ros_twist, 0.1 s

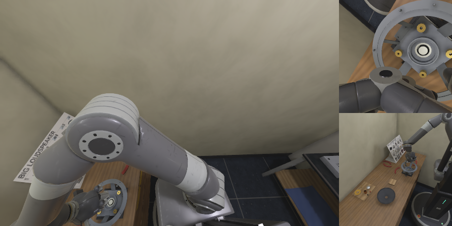R 133 431 165, 23 -27 -93, -37 86 -34, 34, tips 0 29 123, 30 -53 61, 0 86 178, -30 -55 58. Base. Camera 16 141 865, 64 -13 -75, -20 -98 0

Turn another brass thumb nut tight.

twist: {linear: {x: -0.032, y: -0.002, z: -0.007}, angular: {x: 0.54, y: -0.61, z: -1.28}}
gripper: {position: 0.034}
thumb: {thumb_x: 0.000, thumb_y: -0.013, thumb_z: -0.013}
index: {index_x: 0.000, index_y: 0.000, index_z: 0.000}
middle: {middle_x: 0.000, middle_y: 0.000, middle_z: 0.000}
ring: {ring_x: 0.000, ring_y: 0.000, ring_z: 0.000}
cmd_vel: {linear: {x: 0.000, y: 0.000}, angular: {z: 0.00}}
